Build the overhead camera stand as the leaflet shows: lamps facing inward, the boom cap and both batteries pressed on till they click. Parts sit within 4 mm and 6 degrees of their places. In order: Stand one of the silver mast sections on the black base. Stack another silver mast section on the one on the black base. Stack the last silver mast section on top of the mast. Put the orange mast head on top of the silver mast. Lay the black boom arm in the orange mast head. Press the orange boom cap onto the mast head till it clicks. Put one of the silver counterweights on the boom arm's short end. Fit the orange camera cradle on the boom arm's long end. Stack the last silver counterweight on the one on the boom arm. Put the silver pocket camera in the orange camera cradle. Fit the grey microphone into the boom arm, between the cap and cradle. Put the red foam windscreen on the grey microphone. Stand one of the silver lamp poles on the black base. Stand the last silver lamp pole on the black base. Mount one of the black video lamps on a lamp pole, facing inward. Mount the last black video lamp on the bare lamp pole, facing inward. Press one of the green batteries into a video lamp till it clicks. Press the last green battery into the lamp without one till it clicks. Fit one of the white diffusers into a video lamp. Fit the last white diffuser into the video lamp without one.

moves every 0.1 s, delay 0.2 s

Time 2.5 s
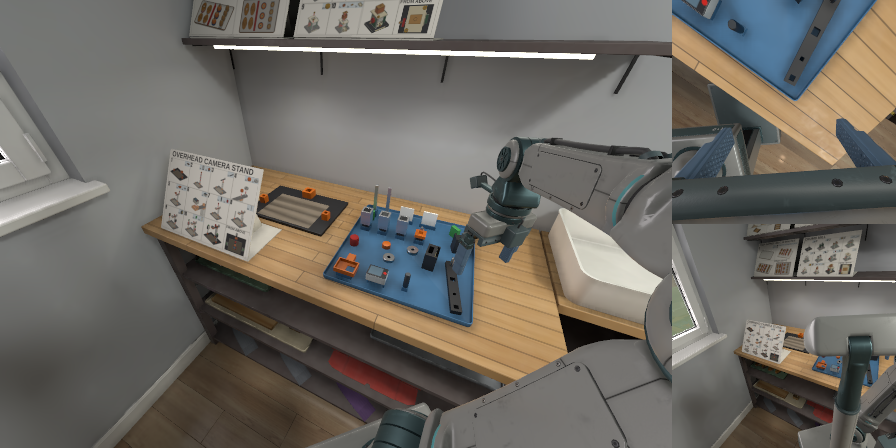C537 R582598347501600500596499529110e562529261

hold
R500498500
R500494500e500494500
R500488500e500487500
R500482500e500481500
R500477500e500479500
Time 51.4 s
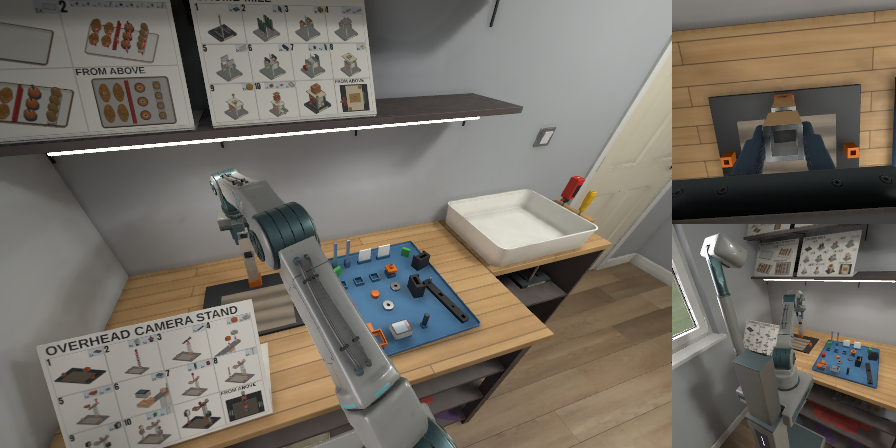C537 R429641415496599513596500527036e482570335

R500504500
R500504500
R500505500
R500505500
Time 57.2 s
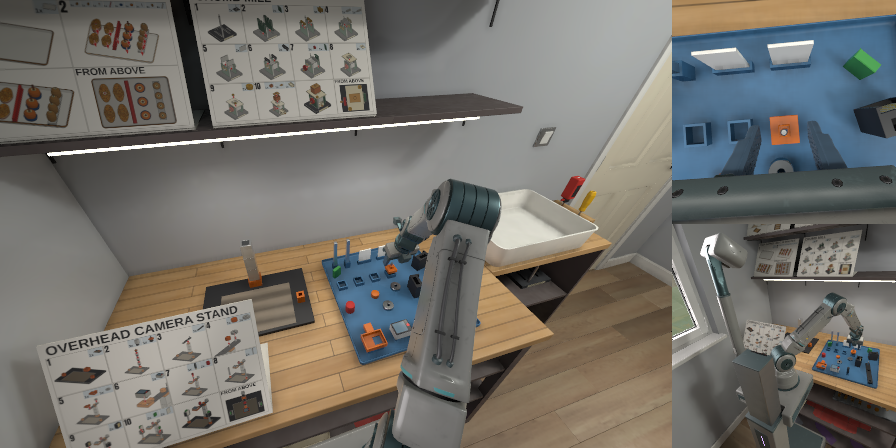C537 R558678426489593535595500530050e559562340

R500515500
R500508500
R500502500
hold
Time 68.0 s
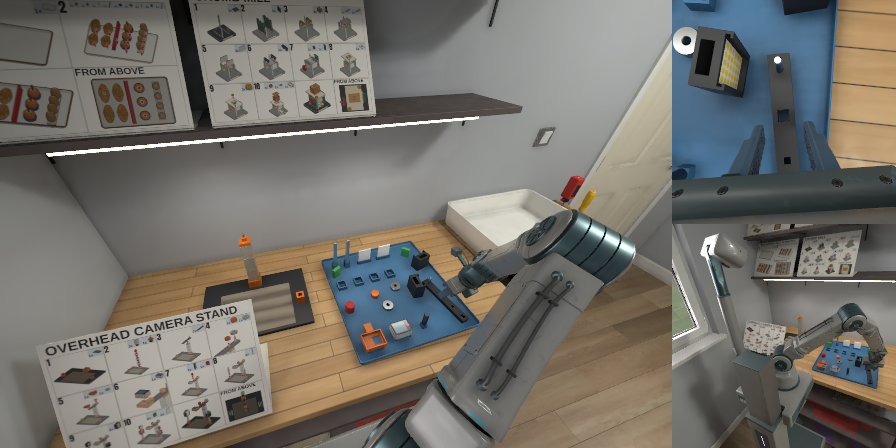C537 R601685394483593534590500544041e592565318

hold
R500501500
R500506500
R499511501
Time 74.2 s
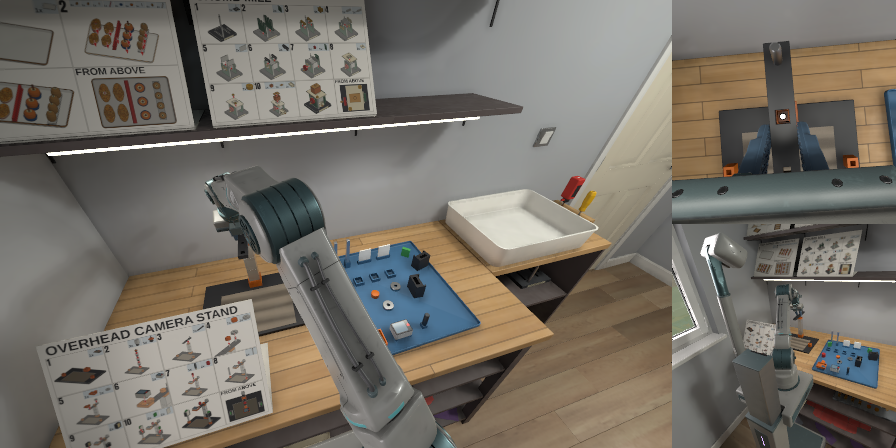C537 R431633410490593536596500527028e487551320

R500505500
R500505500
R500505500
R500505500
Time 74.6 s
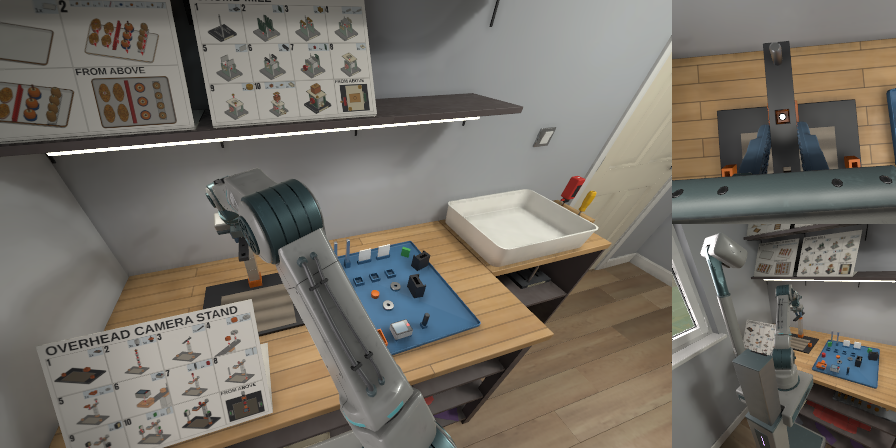C537 R431635410490593536596500527028e486552321

R500505500
R501504500
R501502500
R500502500
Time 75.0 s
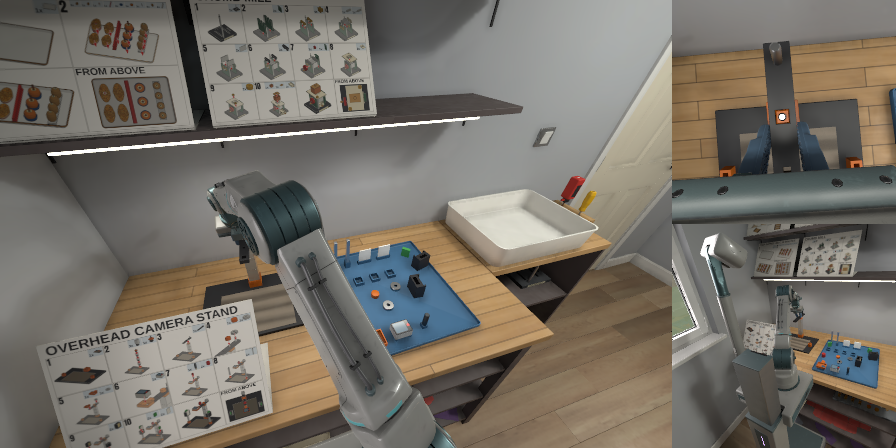C537 R430637411490593536596500527028e486553321

hold
hold
R500500500500500500500
hold
hold
hold
R500499500
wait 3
R500500500500500500511
hold
hold
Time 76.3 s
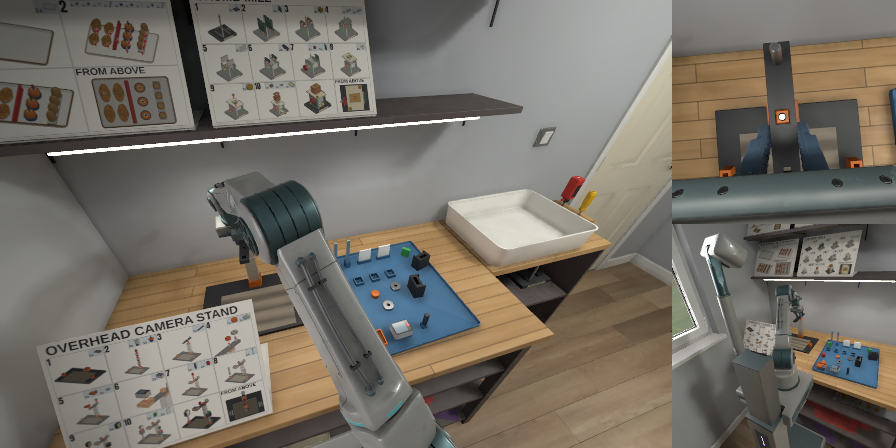C537 R430637410490593536596500527028e486553321

hold
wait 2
R502489500
R505478500
R519475498
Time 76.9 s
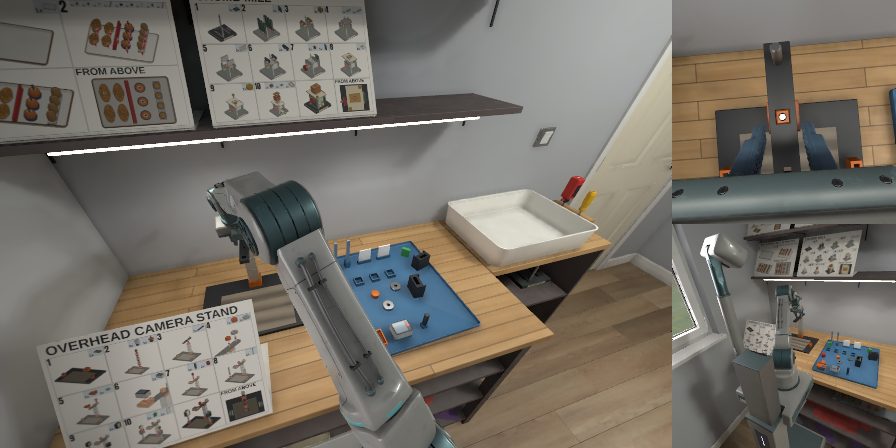C537 R431636410490593536596500527039e486552321

R534480497501500500500
R546497496501500501500
R553515495502500501500
R554524495
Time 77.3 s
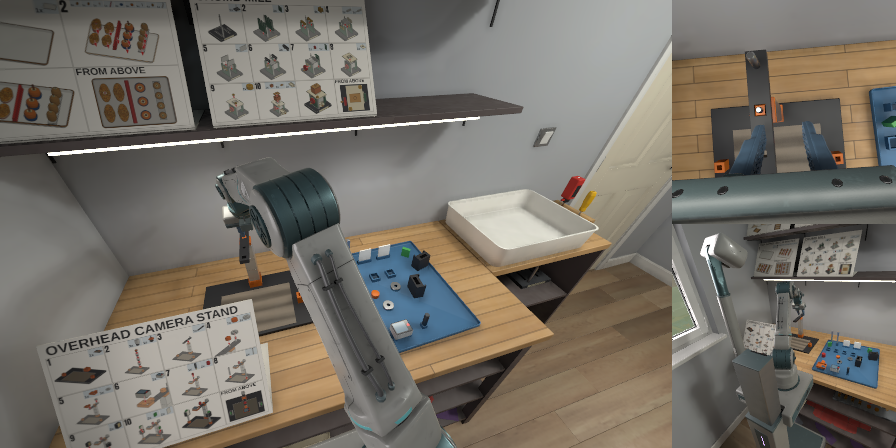C537 R444628410489592538596500527039e495544317

R554524495502500500503
R554524495
R554525495501500500500
R554525496502500501500
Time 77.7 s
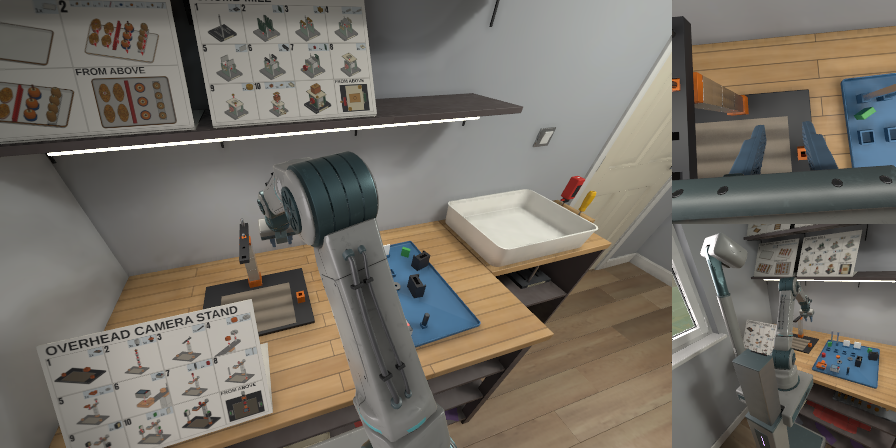C537 R468639407489591540596500527042e505538315

R554524496
R554524495502500500500
R553525495502500500500
R553525495
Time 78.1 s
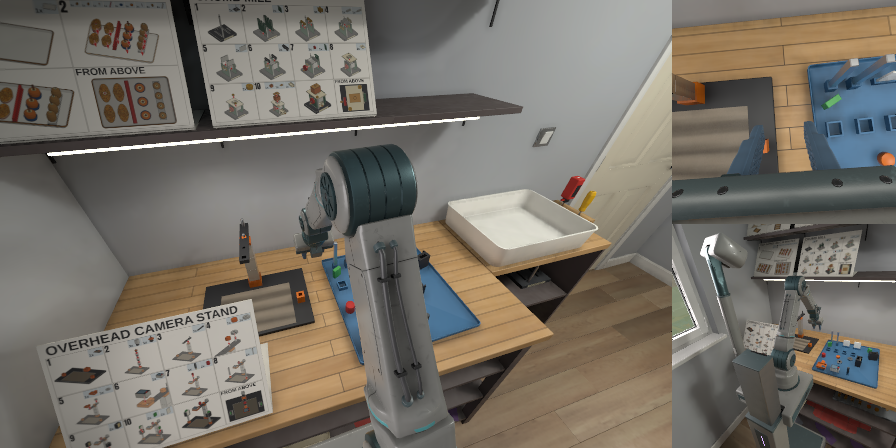C537 R491650405488589543596500527042e517537317

R554525496501500500500
R555524496502500501500
R554524495502500501500
R554525495502500500500
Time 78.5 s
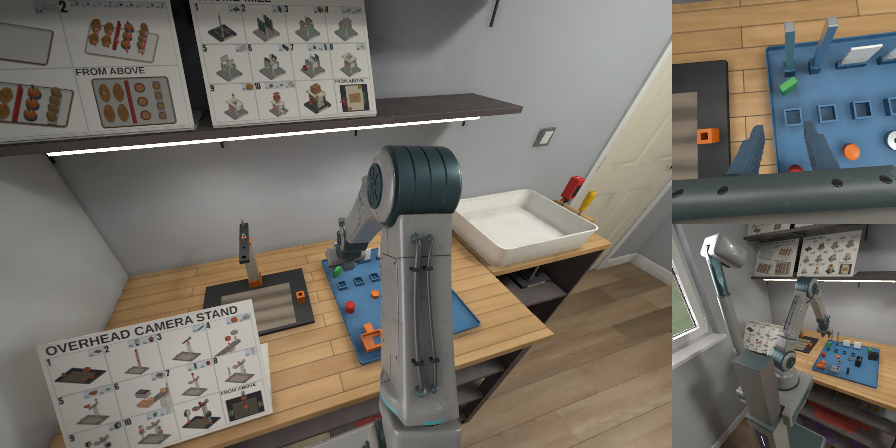C537 R515661403487588545596500527042e534539322

R551526496502500500500
R541531497
R530535498501500501500
R515533499
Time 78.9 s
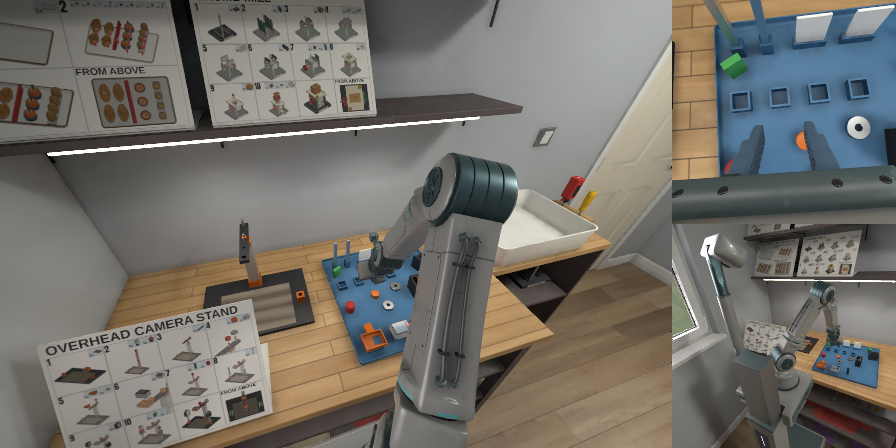C537 R536673401487587548596500527042e553546327

R505525500
R501514500
hold
hold
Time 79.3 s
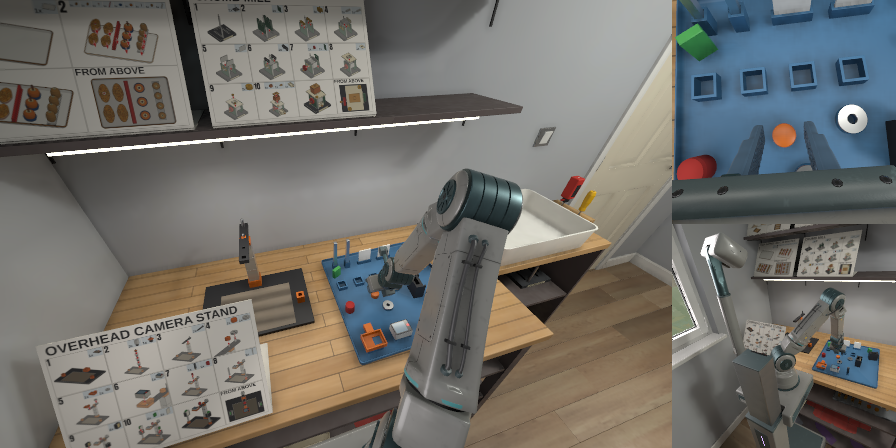C537 R541684401486587548596500527042e559554333

hold
R499507499
R499513498
R499515499
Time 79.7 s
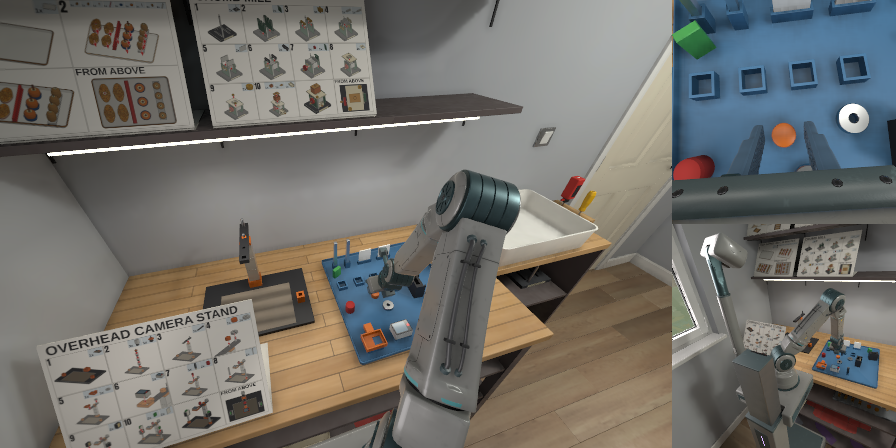C537 R541685401486587548596500527042e559555334

R499512500
R500507500
hold
hold
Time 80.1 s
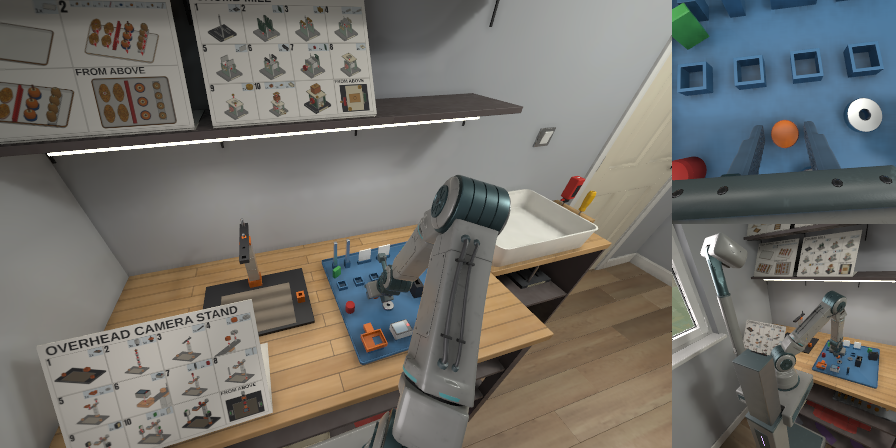C537 R540690401486587548596500527042e559558337

R500500500500500500460
R500501500500500500460
R500500500500500500466
hold
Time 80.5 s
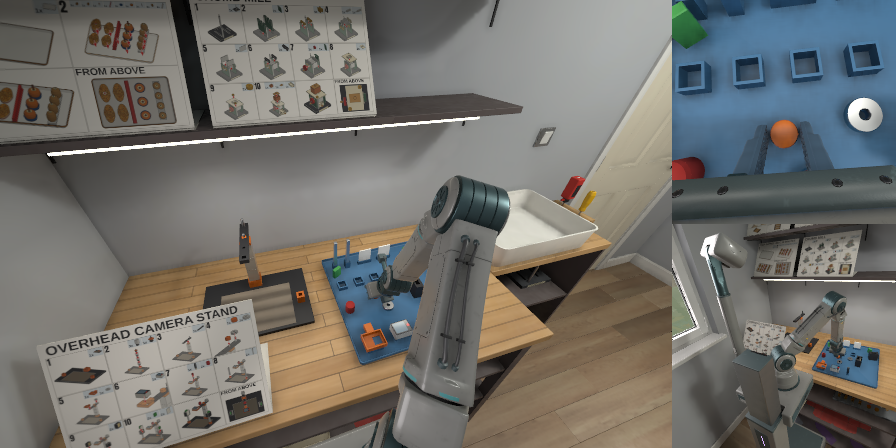C537 R540690401486587548596500527029e559558337

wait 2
R499488500
R497474500
R488463500
R476459503
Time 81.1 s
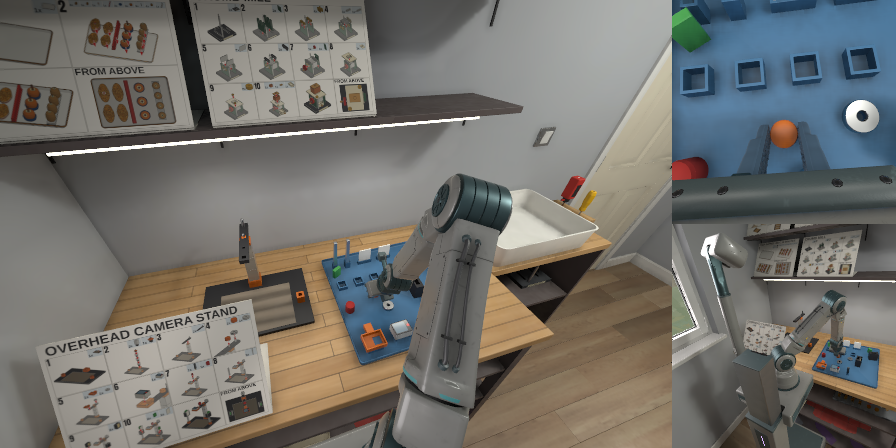C537 R540685401486587548596500527029e558554334

R461463505
R451468506
R447471507
R447472507
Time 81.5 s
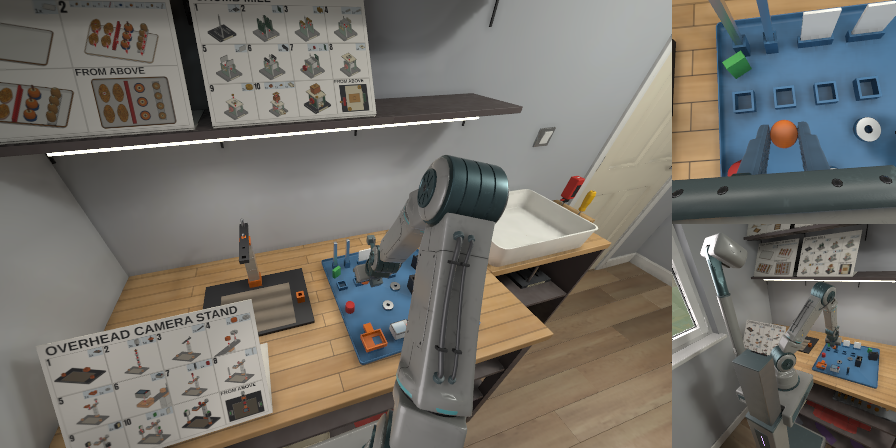C537 R524669403486587548596500527029e543543327

R447472507
R446472507
R446472507
R447472507
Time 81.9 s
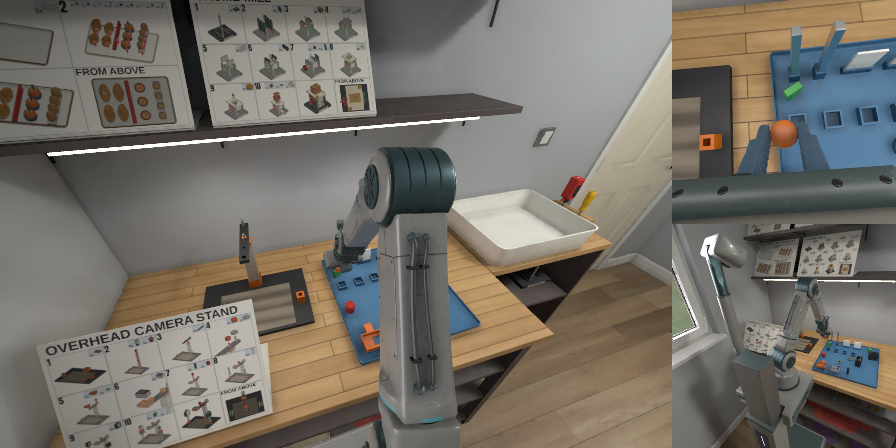C537 R501656406486587548596500527029e523538321

R447472507
R447472507
R446472507
R447472507
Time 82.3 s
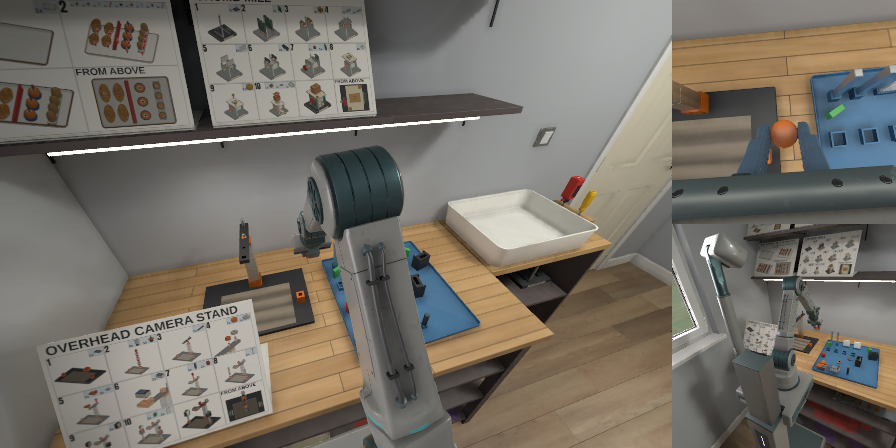C537 R474643409487587548596500527029e507538314

R447472507
R447472507
R446472508
R447474508
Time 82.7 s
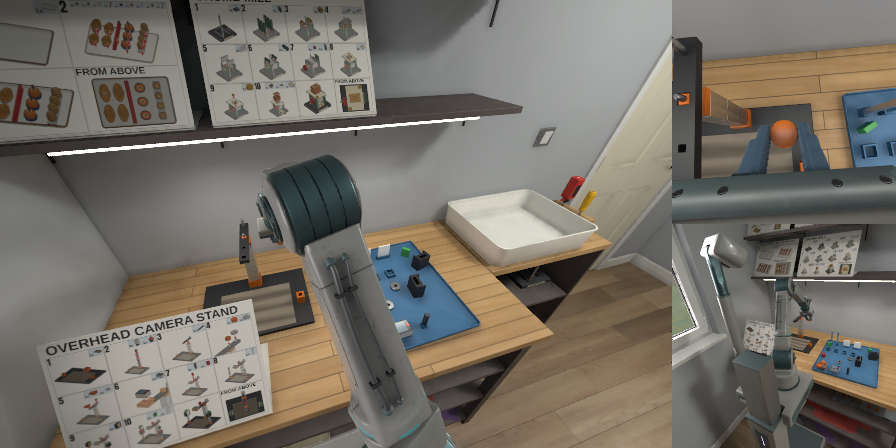C537 R454632412487587548596500527029e495541312

R450480507
R456488506501501501500
R472504504
R489516501
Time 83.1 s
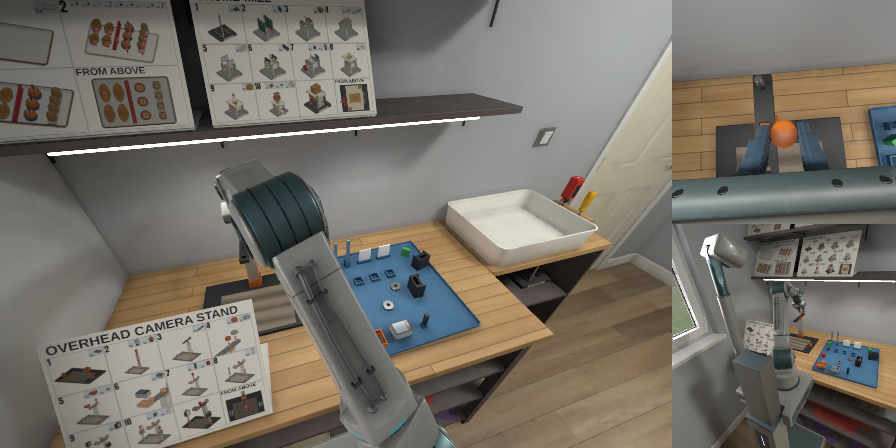C537 R432623415487587548596500527029e485548314

R499513501
hold
hold
hold
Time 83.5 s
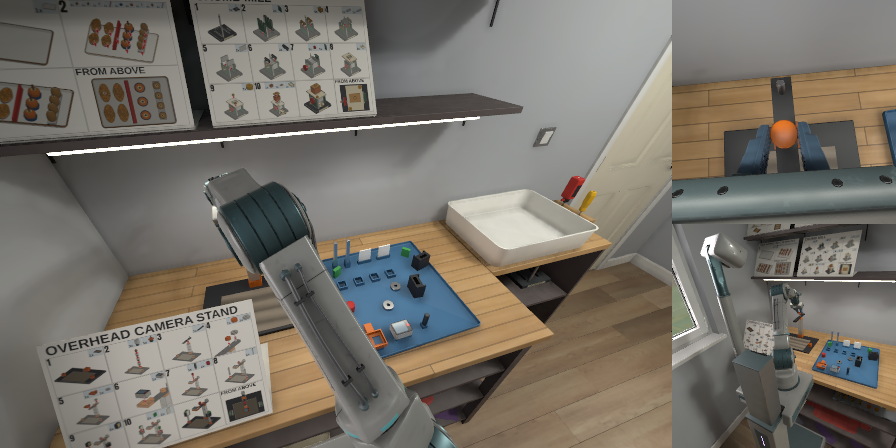C537 R429628415486586549596500527029e482550315

R501501500
R501502500
R500503500
R500503499
R500503499
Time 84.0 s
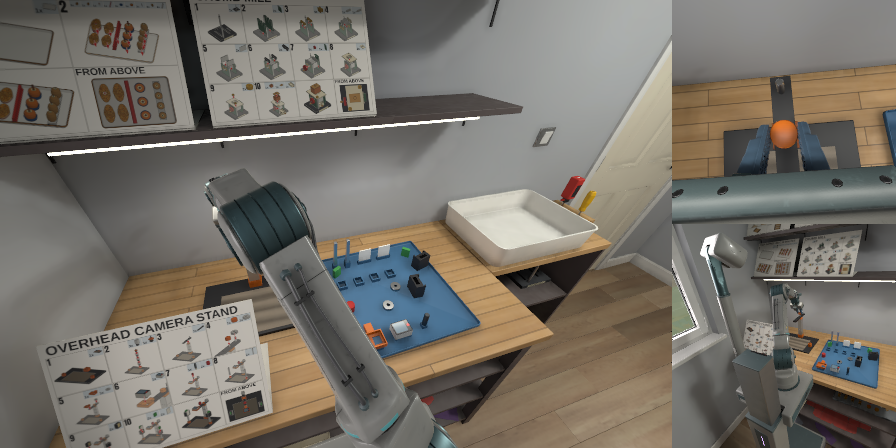C537 R429628415486586549596500527029e482550315

R501503500
R501505500
R500505500
R500505500
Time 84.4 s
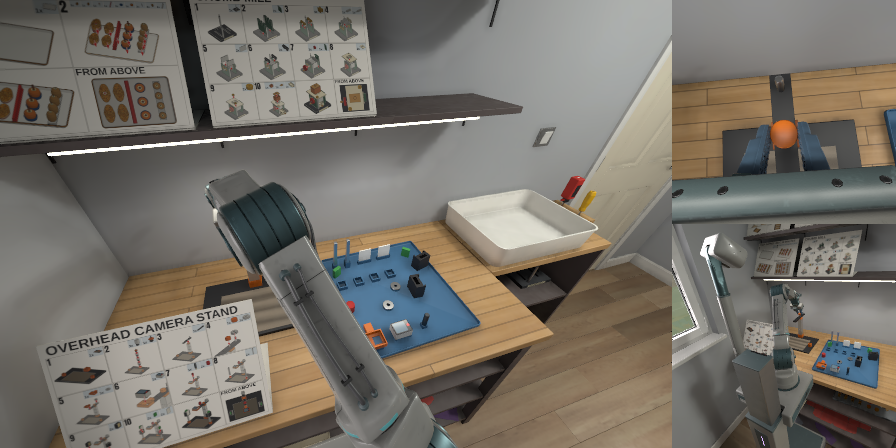C537 R429630415487586549596500527029e482551315

R500505500
R500505500
R500505500
R500505500
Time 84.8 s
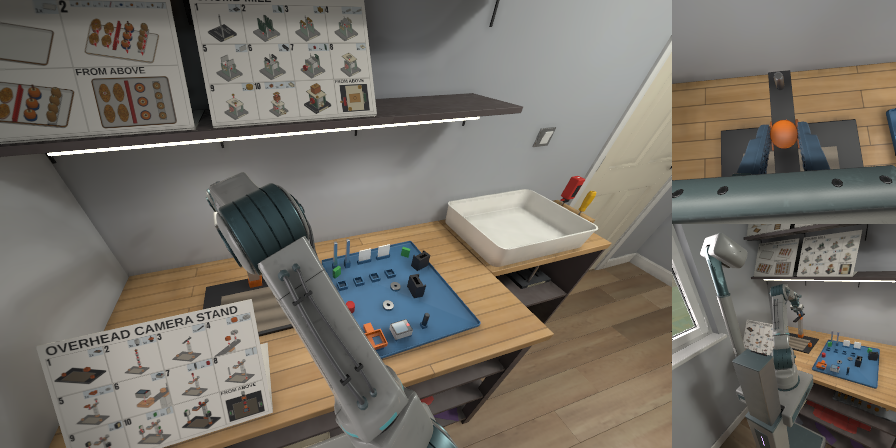C537 R429632415486586549596500527029e481551315

R500508500
R500510500499500499500
R499511501
R499513501
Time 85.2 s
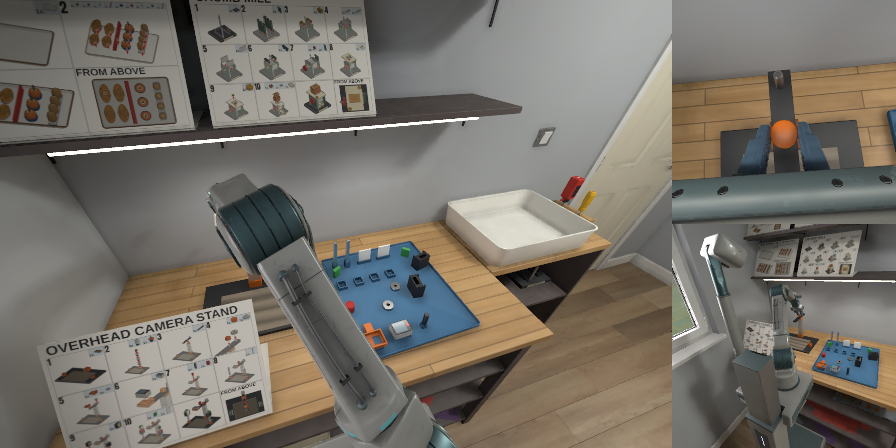C537 R429633415486586550596500527029e481551316

hold
R500513500
hold
hold
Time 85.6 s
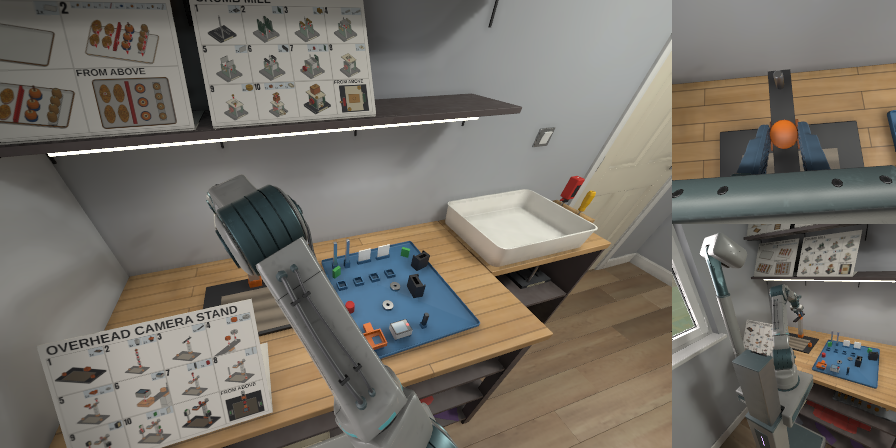C537 R429633416486586550596500527029e480552316

R499501501500500500500
hold
hold
hold
hold
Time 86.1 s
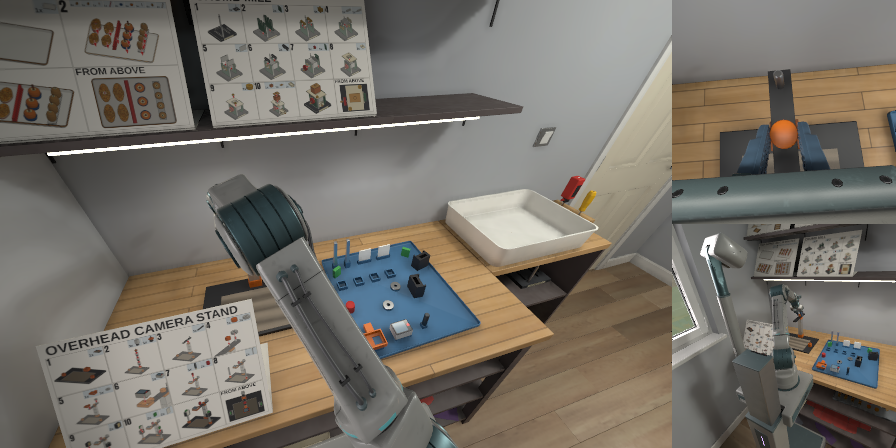C537 R429633415486586550596500527029e481551315

R500500500
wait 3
R500500500500500500512
hold
hold
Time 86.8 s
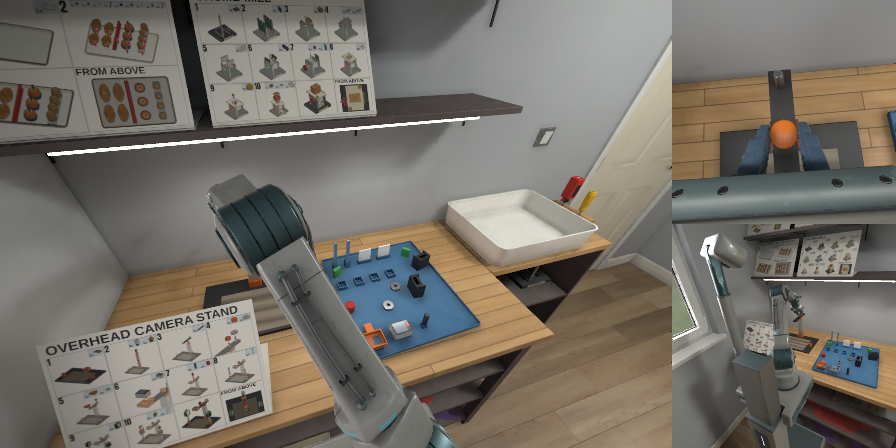C537 R429633415486586550596500527033e481551315

hold
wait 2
R501493500498500500500
R505487499
R521484495
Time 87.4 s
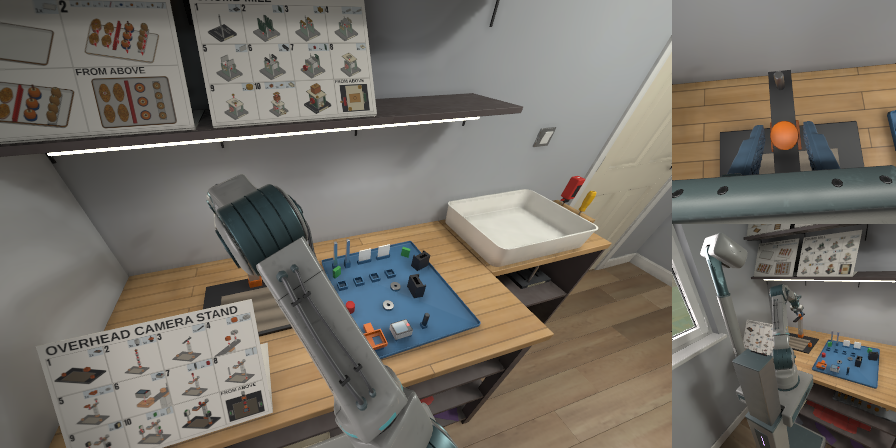C537 R429632415486586549596500527041e482551316

R537487491
R548500489
R553516489499500499503
R554523489
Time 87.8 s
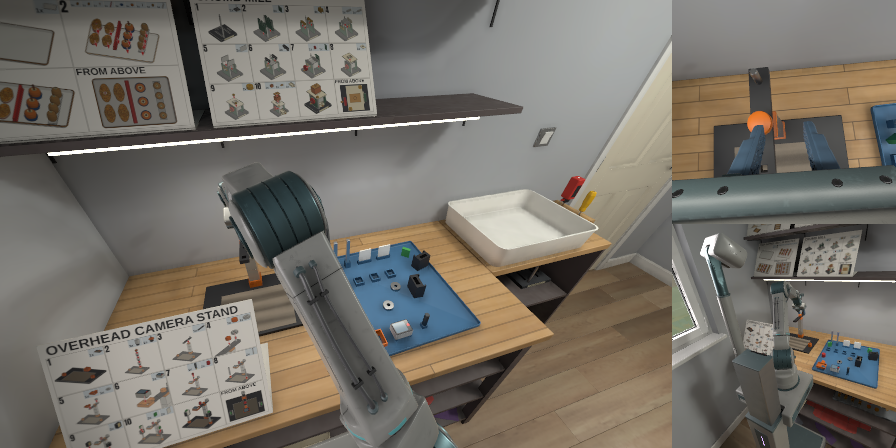C537 R443628412486586549596500527041e490543312

R554523488
R554523488
R554523488
R553523488
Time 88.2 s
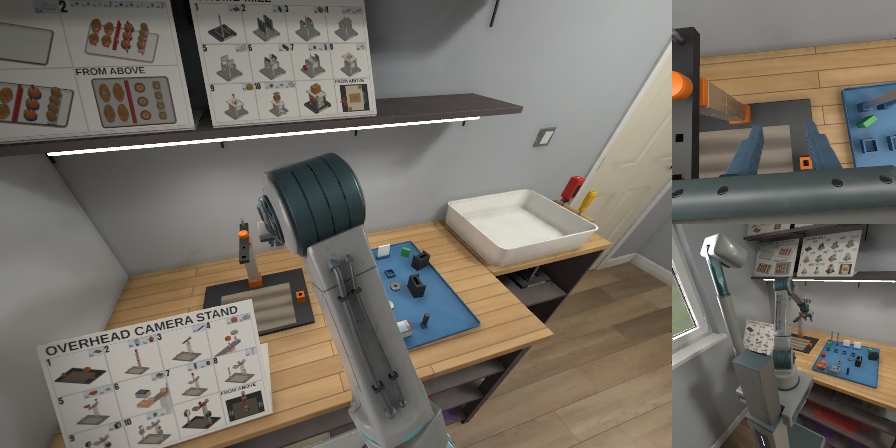C537 R467638407487587548596500527044e502537310

R554523488499499500500
R554523488499499500503
R554523489
R554523489
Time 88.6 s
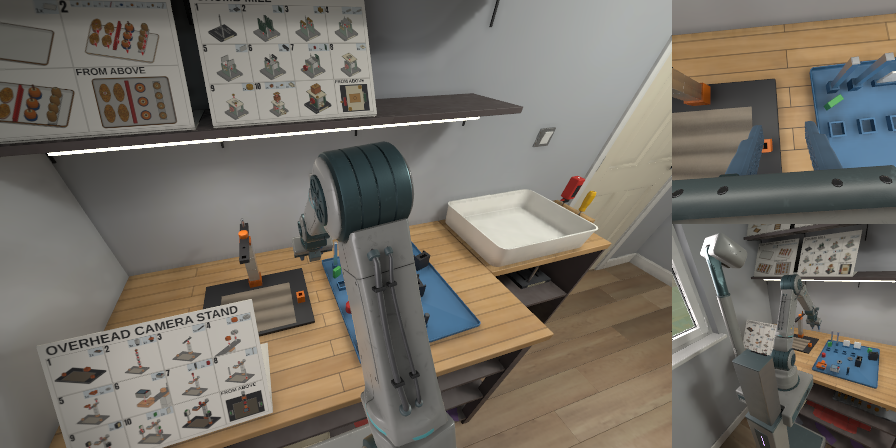C537 R490648402486587547596500527047e516535313

R554523488
R554523488
R554523488
R555524488499500499503
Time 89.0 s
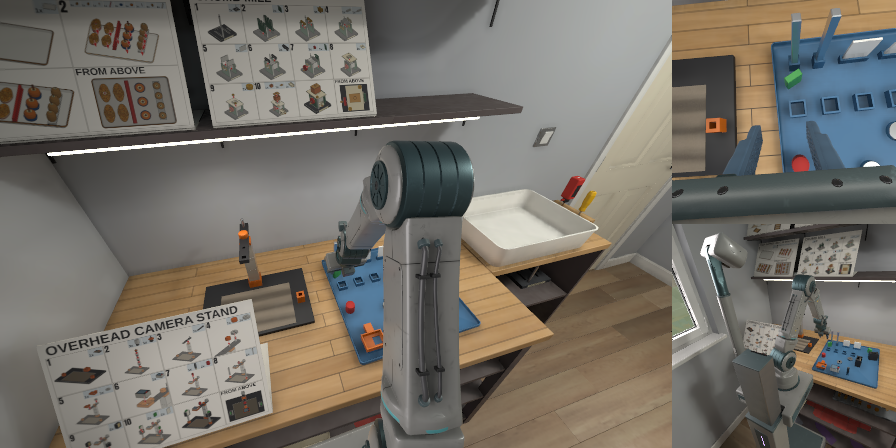C537 R514658396486587547596500527047e534536317

R555524489
R553524489
R550526489
R539532491
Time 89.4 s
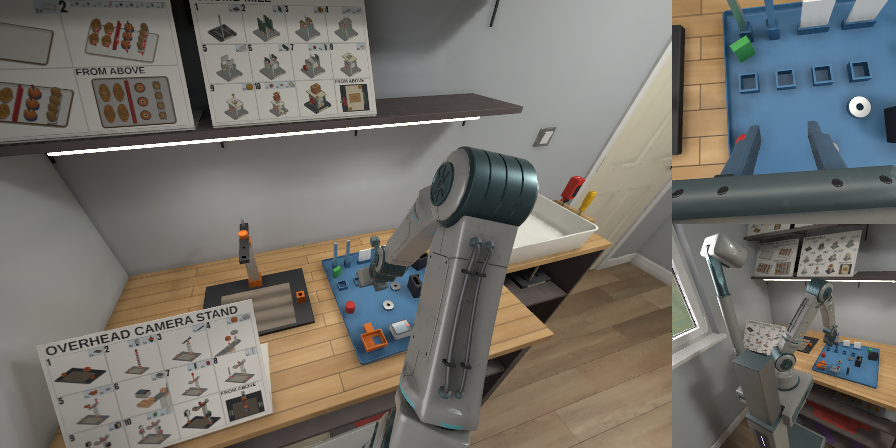C537 R538669391487587547596500527050e555541319

R526536495
R513533498500500500500
R505526499
R501514499
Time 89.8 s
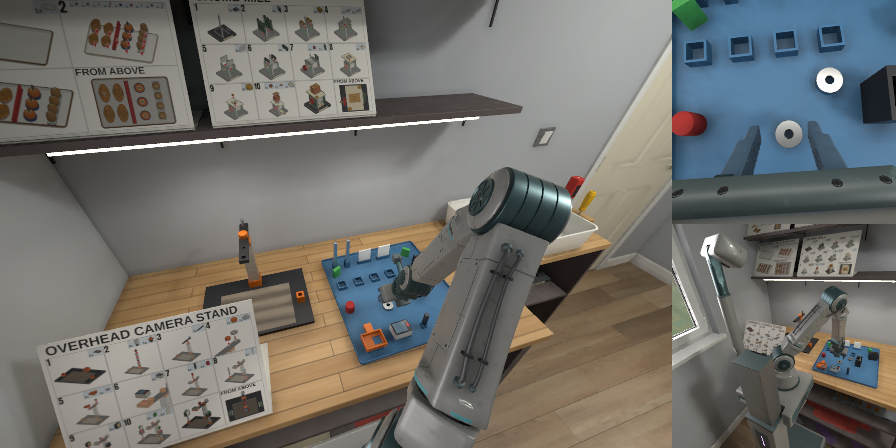C537 R550683389487587547596500527050e569551325

hold
R500500500
hold
R500502500
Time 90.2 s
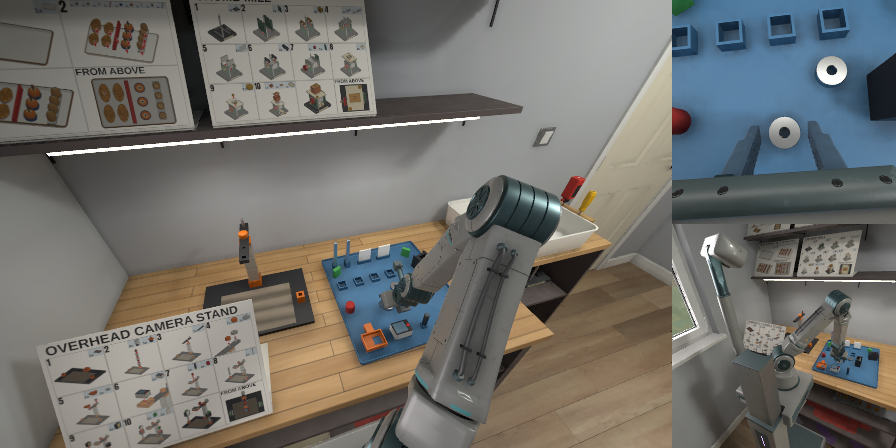C537 R550687389487587547596500527050e569554328

R500508500
R500513500
R500509501
R500503500
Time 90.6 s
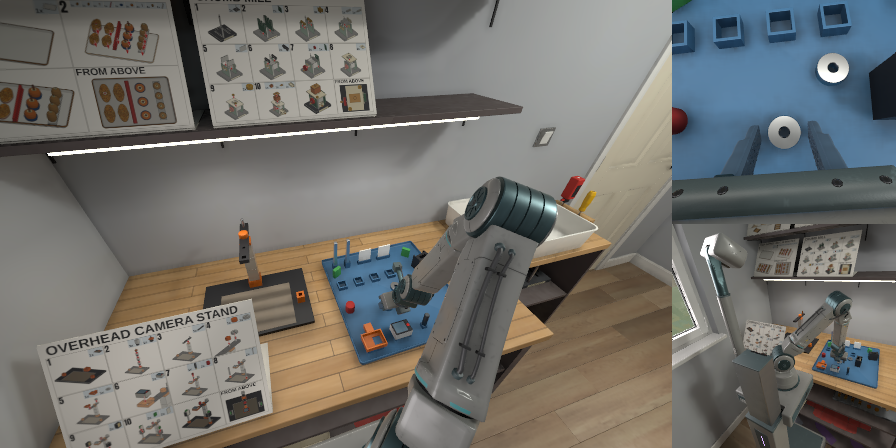C537 R550690389487587547596500527050e570556330

hold
R500500500500500500460
R500500500500500500460
R500500500500500500460
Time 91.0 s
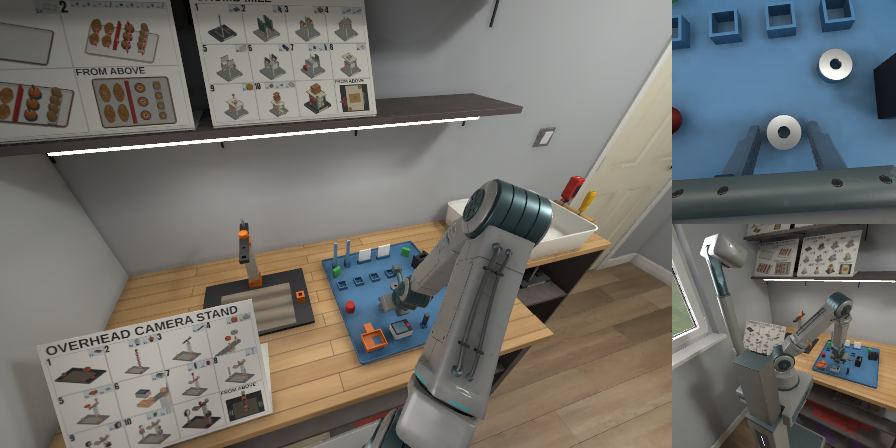C537 R550691389487587547596500527042e570557330

R500500500500500500490
R500500500500500500490
R500500500501500500490
hold
hold
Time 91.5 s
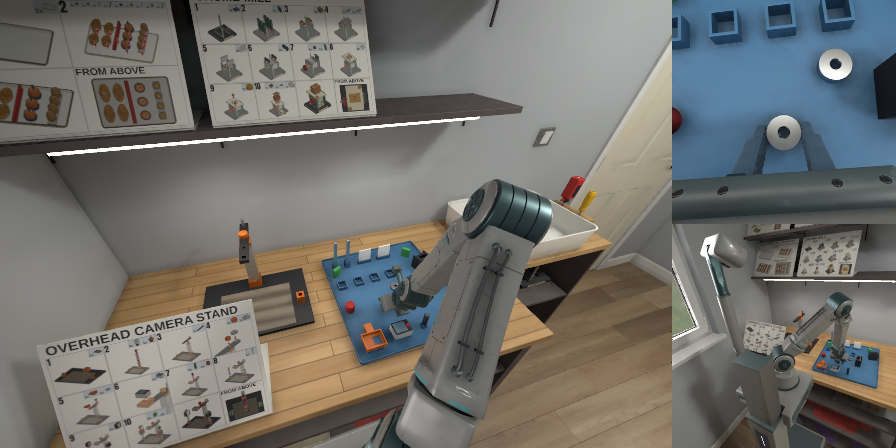C537 R550691389487587547596500527035e570557330

hold
hold
R499487500
R497473501
R489461503
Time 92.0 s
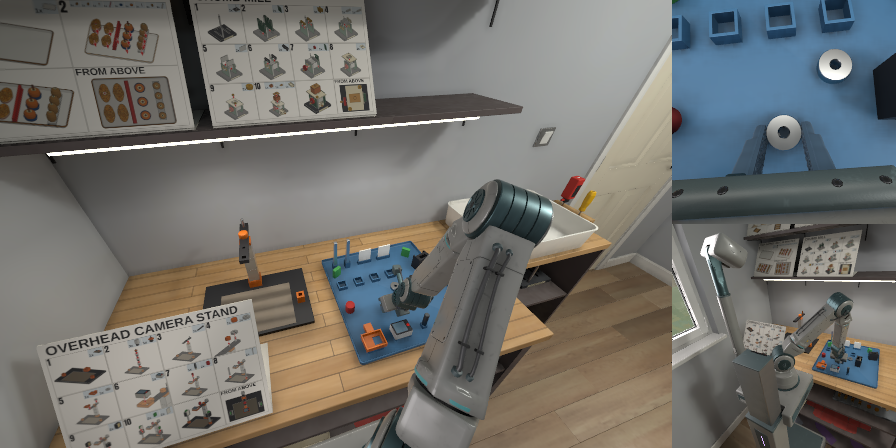C537 R550689388487587547596500527035e570555329

R479456506
R464460511
R453468515
R447473517
